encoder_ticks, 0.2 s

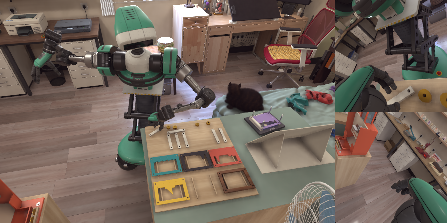R joints 132 102 -72 128 -100 115 -126, 327 -449 309, 0 0 -100, 76 -65 0, 96, tips 15 -12 123, 21 106 124, 4 106 125, -13 107 122, -28 104 102. L joints 57 49 -45 108 104 -102 -79, 392 157 43, 0 0 -100, 69 72 0, 25, tips 14 -27 124, 24 -67 125, 6 -66 126, -10 -40 66, -22 -39 59. Torso joints 192. Base. Camera 1248 295 925, -75 -7 -66, -9 100 0
3555,3205,1231,3500,908,3359,615,96,15,-12,123,21,106,124,4,106,125,-13,107,122,-28,104,102,2698,2603,1541,3277,3236,882,1144,25,14,-27,124,24,-67,125,6,-66,126,-10,-40,66,-22,-39,59,192,0,0,2048

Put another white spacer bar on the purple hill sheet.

3556,3205,1231,3500,908,3359,614,96,15,-12,123,21,106,124,4,106,125,-13,107,122,-28,104,102,2689,2603,1537,3274,3227,890,1135,25,15,-27,124,24,-67,125,6,-67,126,-10,-41,66,-21,-39,59,192,0,0,2048
